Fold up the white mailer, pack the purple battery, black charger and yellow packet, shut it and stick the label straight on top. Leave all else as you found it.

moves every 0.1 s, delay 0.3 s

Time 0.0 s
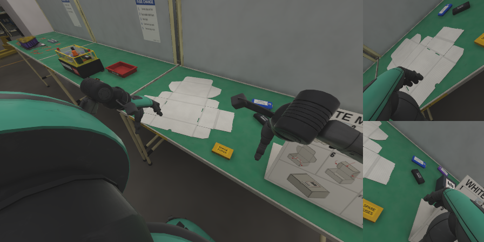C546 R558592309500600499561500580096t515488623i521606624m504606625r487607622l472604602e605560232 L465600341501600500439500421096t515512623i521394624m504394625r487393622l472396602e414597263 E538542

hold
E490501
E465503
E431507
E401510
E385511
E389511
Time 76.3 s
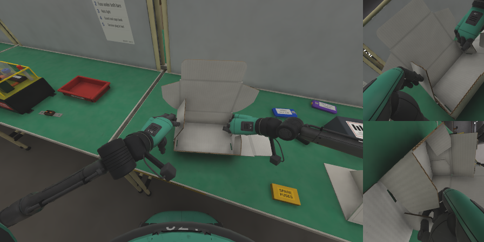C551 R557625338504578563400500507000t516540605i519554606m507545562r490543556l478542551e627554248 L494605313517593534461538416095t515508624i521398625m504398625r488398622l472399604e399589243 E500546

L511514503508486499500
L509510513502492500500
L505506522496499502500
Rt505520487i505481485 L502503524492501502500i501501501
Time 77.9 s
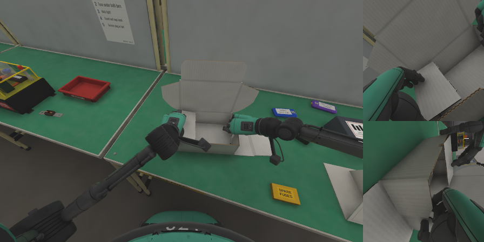C551 R557626338504578563400500507000t516540605i519554606m507545562r490543556l478542551e627554249 L502615326505597525483526405096t515509624i522400626m504397624r488398622l472399604e425603250 E500546

L498514502r501504502
Lm498504502r501506503
Lm498505502r502508503
Lr502510504
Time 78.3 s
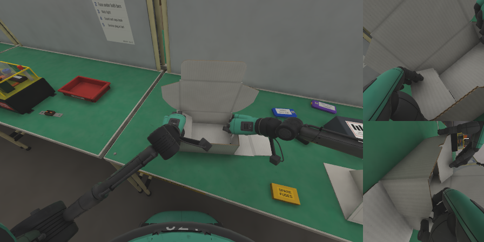C551 R557626338504578563400500507000t516540605i519554606m507545562r490543556l478542551e627554249 L502616326504597524484524404096t516511623i521396625m505390625r486388619l473399604e426604250 E500546

Lm498506502r502511504
Lm497507501r502512504
Lr502513504
Lm497507501r503514504
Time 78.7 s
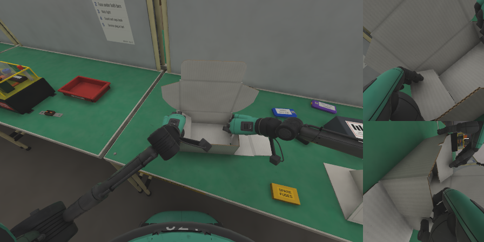C551 R557626338504578563400500507000t516540605i519554606m507545562r490543556l478542551e627554249 L502616326504597524484525404096t516512623i521396625m505391625r486388620l473399604e426604250 E500546

Lt500498500m497507501r503515504
Lt500497500m497507500r504516504
Lt500495500m497508500r504517504
Lt499496501r504517504
Rt505520488i505480484 Lr504518504
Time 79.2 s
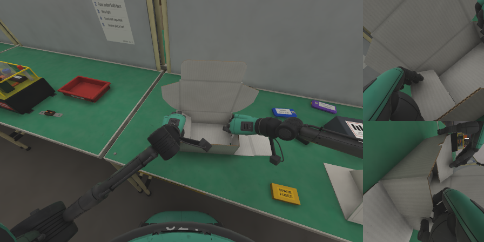C551 R557626338504578563400500507000t516540605i519554606m507545562r490543556l478542551e627554249 L502616327503597525484525404096t516512623i521396625m505392626r486389620l473399604e426604250 E500546

Lm498507501r504519504
hold
Lr504520505
Lr504521505
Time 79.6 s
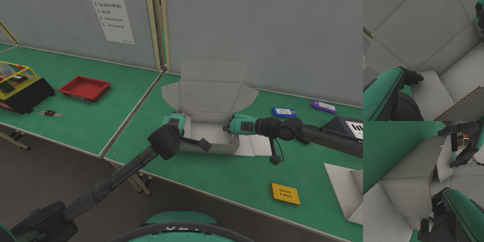C551 R557626338504578563400500507000t516540605i519554606m507545562r490543556l478542551e627554249 L502616327503597525484525405096t516510623i521396625m504394625r486390620l473398604e426604250 E500546

hold
Lr504522504l499498499
Lm498505501r504523504
Lt499498500l499498499
Lr504523504
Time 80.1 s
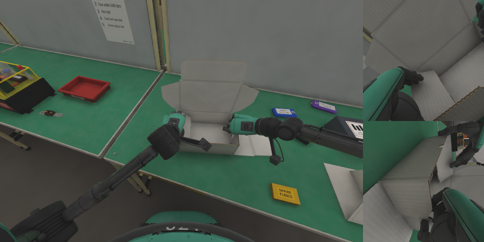C551 R557626338504578563400500507000t516540605i519554606m507545562r490543556l478542551e627554249 L502616327503597525484525405096t516510623i521396625m504395625r487390621l473398603e426603250 E500546

Lr504524504
Lt499498501
Lt499498500m498504501r504525504
Lm497503501r504526504
Lt499497500
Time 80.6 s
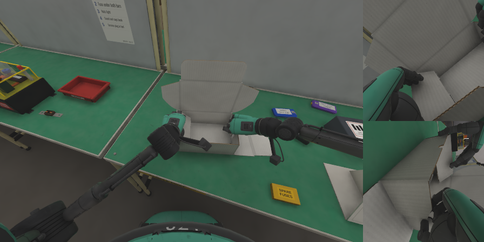C551 R557626338504578563400500507000t516540605i519554606m507545562r490543556l478542551e627554249 L502616327503597525484525405096t516509623i521396625m504396625r487391621l472396602e426603250 E500546

Lr503527504
Lt499498501m497502501
Lr503528504
Lm497501501
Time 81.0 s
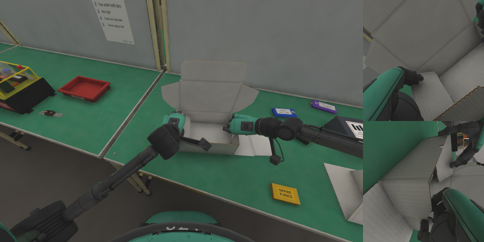C551 R557626338504578563400500507000t516540605i519554606m507545562r490543556l478542551e627554249 L502616327503597525484525405096t515509623i521396625m504396626r488391621l472396602e426603250 E500546

Lr503528504
Lr503529504
Lm498500500
Lr503530504
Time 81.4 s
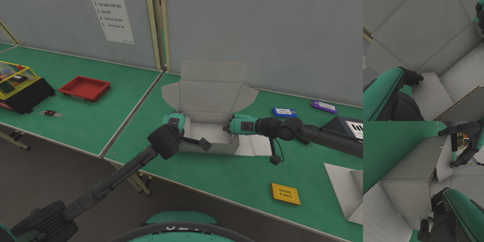C551 R557626338504578563400500507000t516540605i519554606m507545562r490543556l478542551e627554249 L502616327503597525484525405096t515509623i521396625m504396626r488391621l472396602e426603250 E500546

hold
L499514499m498499499
Lr503531504
Rt504519489 Lm498498499
hold
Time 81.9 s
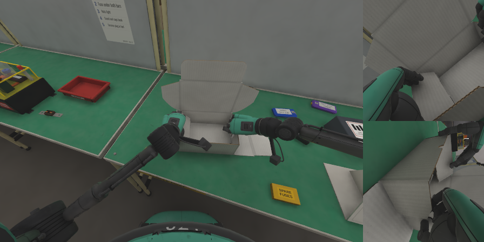C551 R557626338504578563400500507000t516540605i519554606m507545562r490543556l478542551e627554249 L502616327503597525484525405096t515509623i521396625m504396626r488392621l472396602e426603250 E500546

Lr503532504
hold
hold
hold
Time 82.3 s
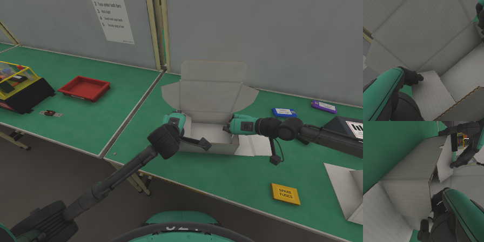C551 R557626338504578563400500507000t516539605i519554606m507545562r490543556l478542551e627554249 L502616327503597525484525405096t515510623i521396625m503394625r488392621l472396602e426603250 E500546

hold
Lm499500501r502532503
hold
hold
Lm500502501
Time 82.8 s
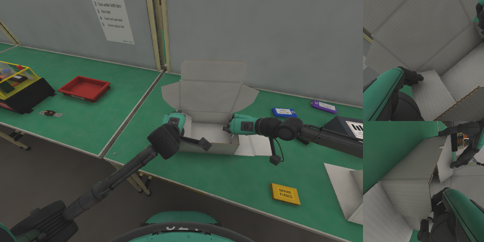C551 R557626338504578563400500507000t516539605i519554606m507545562r490543556l478542551e627554249 L502616327503597525484525405096t515510623i521396625m503394625r488392621l472396602e426603250 E500546

Lr501532503
Lm500503501
hold
hold
Lm500504500r501532503
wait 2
Lm500504501r501532503
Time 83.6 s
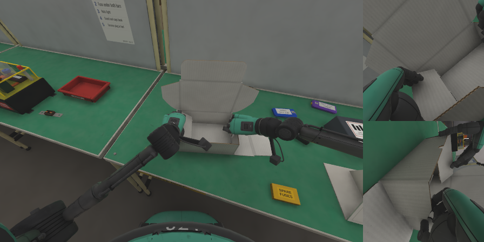C551 R557626338504578563400500507000t516539605i519554606m507545562r490543556l478542551e627554249 L502616327503597525484526405096t515509623i521396625m503392625r488393621l472396602e426603250 E500546

hold
hold
Lm501504501
Rt502513494i503486490
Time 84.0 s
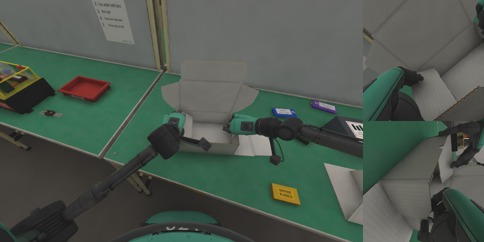C551 R557626338504578563400500507000t516539605i519554606m507545562r490543556l478542551e627554249 L502616327503597525484526405096t515509623i521396625m504393625r488393622l472396602e426603250 E500546

Rt501503499i501496498 Lm500505501
R499503502t500499500i500501500
R499502502t500498500
R499500502499500500500t500499500 Lm500504500
R499495501498501501500t500499500i500501500
R498489500496501501500t500497500i499504500
R499482499494501502500t501491502i499509501m500500502r500498503l501498502
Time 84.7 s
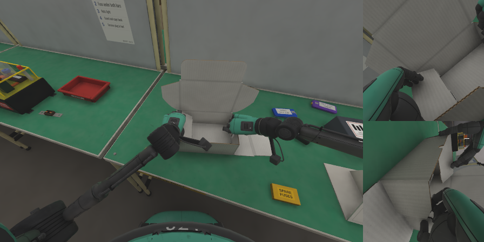C551 R557626338505578562400500507000t516538605i519555606m507545562r490543556l478542551e626554249 L502615327503597526483526405096t515509623i521396625m504395626r487394622l472396602e426603250 E500546

R500477499493501503500t501496501i499505501m500499506l501498503 Lm499502501
R504476497491501504500t501492501i499508501r500497504l501498506
R509478497488502505500t501497500i499504501m500500506r500499506
R517485497486503507500t500492501i499508501m499500506l500499503
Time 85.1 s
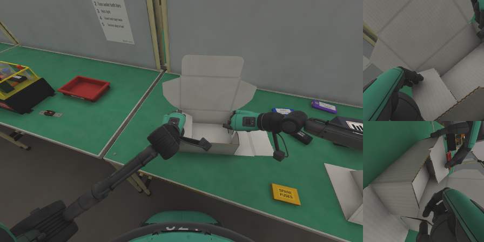C551 R556620337504582557400499509005t516532606i518560607m507545563r490542558l479541552e627552248 L502615327503597526483526405096t515509623i521396625m505395625r487394622l472396602e426603250 E500546

R525492498485503508500t500497500i499503500m499500506r500500504l500500502
R531499498484502509500t499494500i499506500l500500502
R536505497484502509500t500496499m500500502r500500502l500500502 Lm499501500
R541514496484502508500 Lt500498500
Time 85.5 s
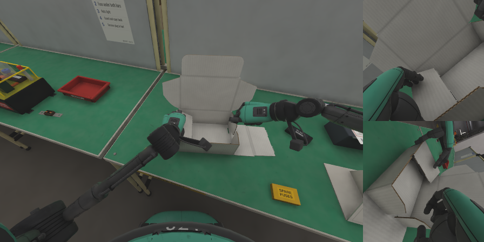C551 R562612335499591542401492513015t517526607i517568608m506544571r490540564l479539557e628548246 L502615327503597526483526405096t515509623i521396625m504395625r487394622l472396602e426603250 E500546

R544522496485502508500t500497500i500503500
R545526496486502507500t500497500i500503500 Lm498501501
R542530496487501506500e495510512
R532538497491501504500e493515515
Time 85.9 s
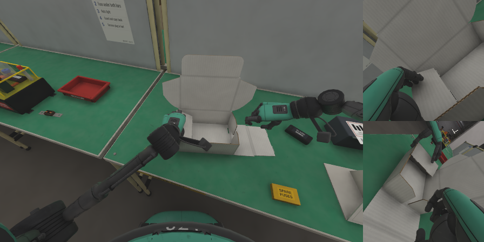C551 R577616332488597521403484518021t517522606i517572608m506544574r490540566l479539559e629547245 L502616327503597526483526405096t516509623i521396625m504395625r487394622l472396602e426603250 E500546

R521541499495501502500 Lr503531502
R508534499 Lm499500501
R501521501
R499510502
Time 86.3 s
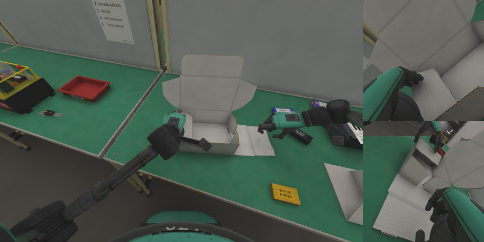C551 R593630330480598506405479523025t517519606i517575608m506544574r490540566l479539559e626552250 L502615327503597526483526405096t515510623i521396625m504395625r487394622l472396602e426603250 E500546

R499506501 Lt499497501m498500500
Rt499499501 Lt499497501
Lr502529503
hold
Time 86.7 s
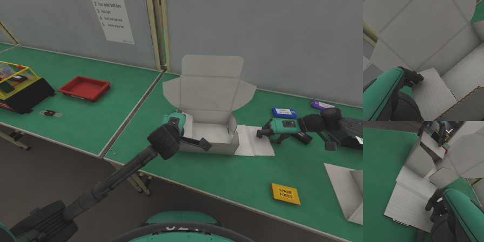C551 R594636330480598505405479523025t517520606i517575608m506544574r490540566l479539559e625557253 L502615327503597526483526405096t516510623i521396625m504393626r488395622l472396602e426603250 E500546

Rt499498501
Lt499498500
Lm499502500r502529503
hold
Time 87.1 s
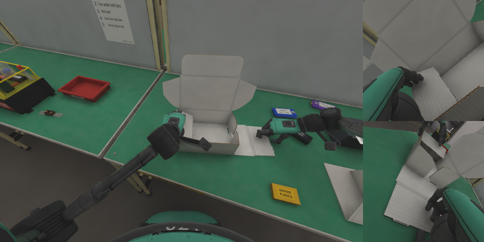C551 R594636330481598505405480523025t517520606i517575608m506544574r490540566l479539559e625557253 L502615327503597526483526405096t515509623i521396625m504393625r488395622l472396602e426603250 E500546

Rt499498501 Lm499503500r502528503
hold
hold
hold
Lm499504501
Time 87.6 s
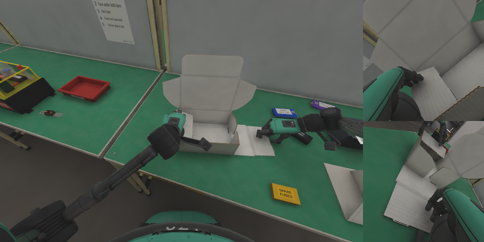C551 R594636330481598505405480523025t517519606i517575608m506544574r490540566l479539559e625557252 L502615327503597526483526405096t515509623i521396625m504393625r488395622l472396602e426603250 E500546

Lr502527503
hold
hold
Rt498498502
Lm499505501
Lr502526504
hold
hold
Rt499497502 Lt500498501m499505501
hold
Lm499506501r502525503
hold
Lt500498500
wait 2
R496505503 Lr502524503
R492504504 Lm499507501
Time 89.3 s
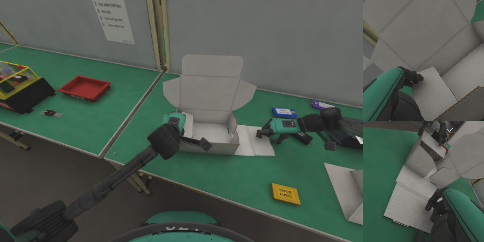C551 R594636330481598505405480524026t516519607i517575608m506544574r490540566l479539559e625557252 L502615327503597526484526405096t515509623i521396625m504393625r488395622l472396602e426603250 E500546

R490503504
R489504504t498500501
R492503503t499501500
R493503502 Lr502523502
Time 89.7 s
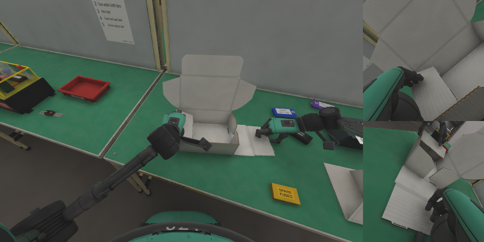C551 R593636331481598505405480524028t516516607i517575608m506544574r490540566l479539559e625557253 L502615327503597526484526405096t515509623i521396625m504394625r488395622l472396602e426603250 E500546

Rt499504499
hold
Rt500505499 Lr502522503
Rt500506499
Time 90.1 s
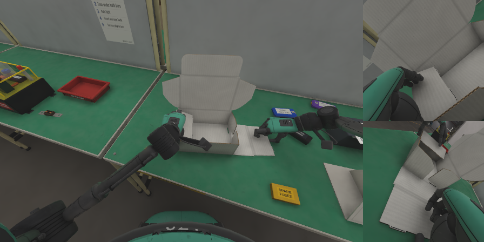C551 R591636331481598505405481524030t516515608i517575608m506544574r490540566l479539559e624556252 L502615327503597526484526405096t515510623i521396625m504394625r488395622l472396602e426603250 E500546

R493502503t500506498
Rt501507498 Lm500507502
Rt501508497 Lr502521503
Lt501498501
R492502502t501508497 Lr501521503
hold
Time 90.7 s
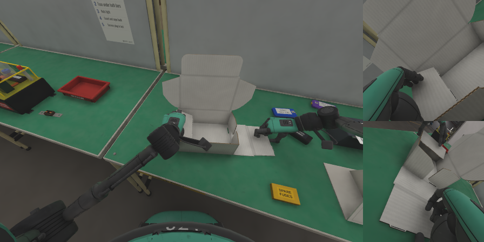C551 R591636331481598505405481524029t516516607i517575608m506544574r490540566l479539559e624556252 L502615327503597526483526405096t515510623i521396625m504394625r488395622l472396602e426603250 E500546

Rt501508497 Lr501520503
hold
Rt501507497 Lr501520504
Lt502498500
Lr501519504
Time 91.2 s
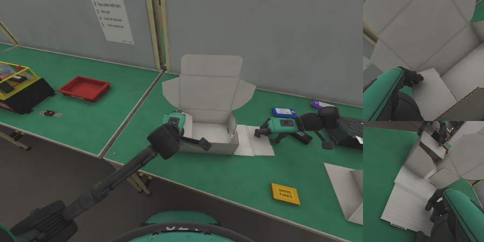C551 R592636331481598505405480523027t516518607i517575608m506544574r490540566l479539559e624557252 L502615327503597526483526405096t515510623i521396625m504394625r488395622l472396602e425603250 E500546

hold
Rt502507497
Rt502507496 Lt501498501m500507501
hold
Lt500497501r502519503
Rt502504497 Lt500498500m500505500
Lm499504500
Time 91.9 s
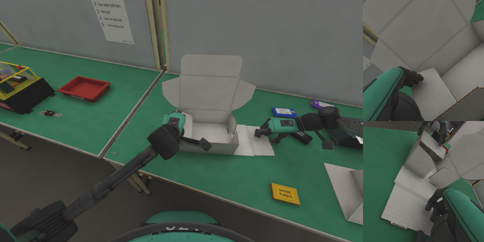C551 R592636331481598505405480523025t517520606i517575608m506544574r490540566l479539559e624557252 L502615327503597526484526405096t516509623i521396625m504395626r487394622l472396602e425603250 E500546

Rt501503498 Lt499499500
Rt500503498 Lm499503500
Rt500502499
Lm499502500
Rt500502499 Lr503519503
Lm499501501
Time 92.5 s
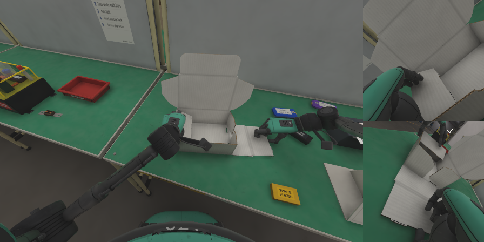C551 R591636331480598505405480523024t519521605i517575608m506544574r490540566l479539559e624557253 L502615327503597526484526405096t516509623i521396625m504396625r487394622l472396602e426603250 E500546

Rt499502499
hold
Rt499502499 Lt499498501m498501501r503520503
Rt499502499 Lm498500501
Lm498500500
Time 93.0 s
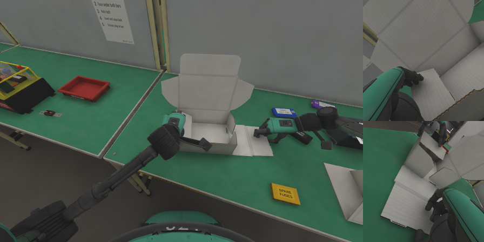C551 R591636331480598505405480523025t518519606i517575608m506544574r490540566l479539559e624557253 L502616327503597525484526405096t516509623i521396625m504396625r487393622l472396602e426603250 E500546

Rt498502499 Lt499499500
Lm498499500
hold
Lt500499500
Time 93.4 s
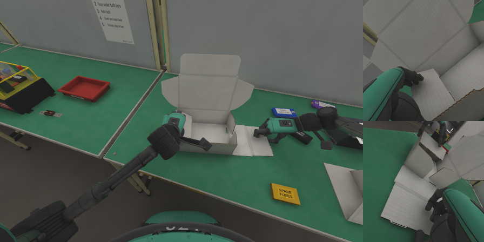C551 R591636331480598505405480523026t518519606i517575608m506544574r490540566l479539559e624557253 L502616327503597525484525405096t515508624i521396625m504396625r487393621l472396602e426603250 E500546

Lr504521503
Lm498499500
hold
Lr504522503
Lr504522504
Rt498502499
hold
hold
Rt499502499 Lr503523504
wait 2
Rt500502499
Lm498501501r503524504
hold
